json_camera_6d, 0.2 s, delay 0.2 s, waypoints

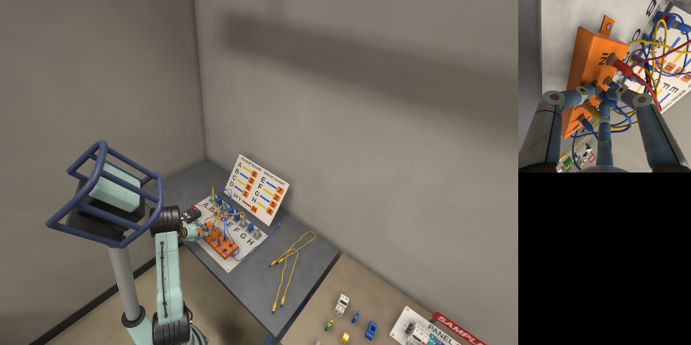R -298 332 1332, 57 16 81, 55 -81 -23, 19, tips 0 -25 147, 11 5 146, -14 8 147. Base. Camera 1191, 7 -77 -64
{"arm": {"position": [-0.298, 0.332, 1.332], "rotation": [-0.613, -0.571, 0.546, 0.546, -0.806, -0.229], "gripper": 0.019, "thumb": [0.000, -0.025, 0.147], "index": [0.011, 0.005, 0.146], "middle": [-0.014, 0.008, 0.147]}, "base": [0.000, 0.000, 0.000]}

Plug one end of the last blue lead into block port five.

{"arm": {"position": [-0.299, 0.336, 1.335], "rotation": [-0.612, -0.578, 0.540, 0.559, -0.799, -0.222], "gripper": 0.005, "thumb": [0.000, -0.025, 0.147], "index": [0.003, 0.005, 0.143], "middle": [-0.006, 0.006, 0.144]}, "base": [0.001, 0.000, 0.000]}
